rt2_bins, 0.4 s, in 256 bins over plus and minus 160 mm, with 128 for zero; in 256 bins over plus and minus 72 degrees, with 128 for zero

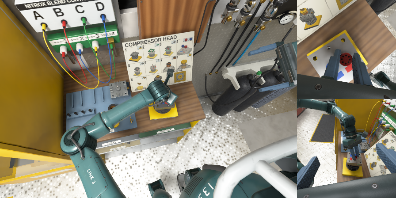R 382 -243 395, 12 95 -29, 95 -2 31, 110. L 487 -6 142, 28 -37 -88, -80 -60 0, 23. Base. Camera 190 168 807, 41 -11 -91, -26 -97 0

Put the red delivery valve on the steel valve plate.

0 128 128 128 128 128 128 0 128 128 120 128 128 128 208 128 128 128
